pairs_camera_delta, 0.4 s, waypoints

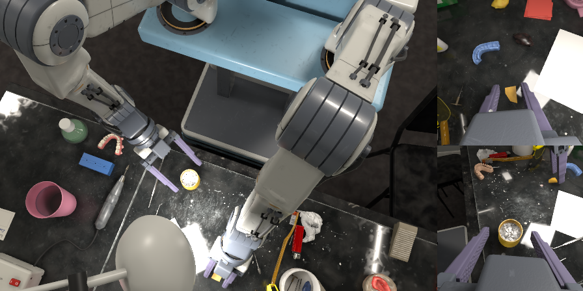R -81 69 840, 54 62 57, -65 74 -20, 74. L -4 306 800, -24 65 72, -88 -46 13, 37. Camera 877, 0 -26 -96

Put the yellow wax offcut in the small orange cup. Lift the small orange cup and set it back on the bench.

R: position x=+12 y=+15 z=+21 grip=-10 | L: position x=-2 y=+5 z=+8 rotation rx=+0.0 ry=+0.3 rz=+0.5
